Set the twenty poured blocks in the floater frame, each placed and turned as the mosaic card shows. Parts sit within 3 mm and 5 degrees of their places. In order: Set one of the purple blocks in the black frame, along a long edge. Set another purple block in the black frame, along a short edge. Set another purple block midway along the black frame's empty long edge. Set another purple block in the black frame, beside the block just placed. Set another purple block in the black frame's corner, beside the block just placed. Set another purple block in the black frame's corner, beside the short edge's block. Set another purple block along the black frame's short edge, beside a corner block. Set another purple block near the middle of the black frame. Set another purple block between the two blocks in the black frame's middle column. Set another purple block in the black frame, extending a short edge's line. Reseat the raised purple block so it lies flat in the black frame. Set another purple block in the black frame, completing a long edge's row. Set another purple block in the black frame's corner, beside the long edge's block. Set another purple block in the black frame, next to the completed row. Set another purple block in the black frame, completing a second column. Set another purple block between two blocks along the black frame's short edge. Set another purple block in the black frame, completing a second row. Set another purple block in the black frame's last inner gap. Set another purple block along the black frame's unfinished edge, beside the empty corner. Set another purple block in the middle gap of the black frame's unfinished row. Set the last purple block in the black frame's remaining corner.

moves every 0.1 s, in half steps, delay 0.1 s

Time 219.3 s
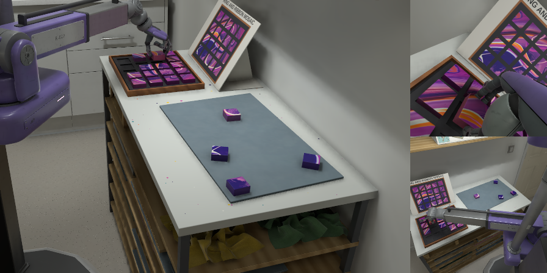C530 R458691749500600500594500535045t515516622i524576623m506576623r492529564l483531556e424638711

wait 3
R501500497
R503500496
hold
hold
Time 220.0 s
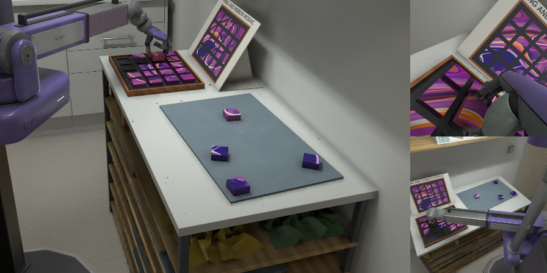C530 R458691748500600500594500535045t515516622i524576623m506576623r492529564l483531556e424638711

hold
R499508498
R499518498
R501522497
R502518499
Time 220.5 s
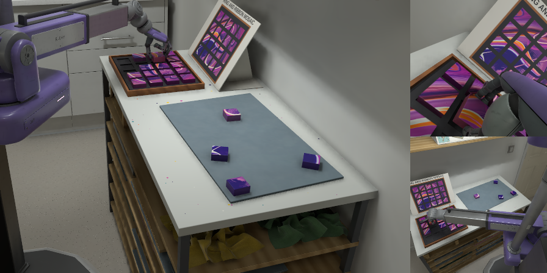C530 R458694748500600500594500535045t515516622i524576623m506576623r492529564l483531556e424641711

R502514499
R499512498
hold
R501502497
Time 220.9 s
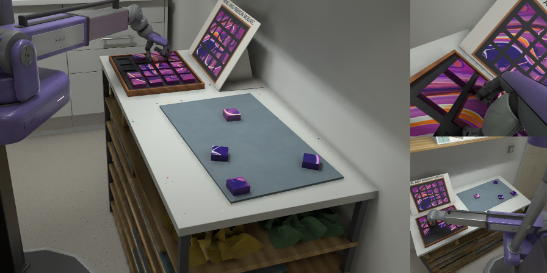C530 R458697748500600500594500535045t515516622i524576623m506576623r492529564l483531556e424644711

hold
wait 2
R499500498t501512498i499494499m500494498r500500499
R501502497t500501500i500501500m500501500r500500501l500500501
R501502497t500499500r499500500l499500500
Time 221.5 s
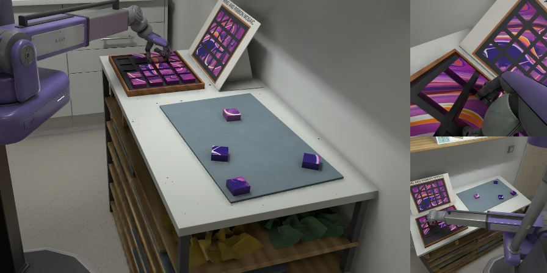C530 R458698748500600500594500535045t515515622i524576623m506576623r492529564l483531556e424644711

Rm500501500r500500499l500500499
Rt500500499i500501500m500502500r500500499l501500500
R499498498t500499500i500501500l501500500
R499494498t500496500i500504500m500506500
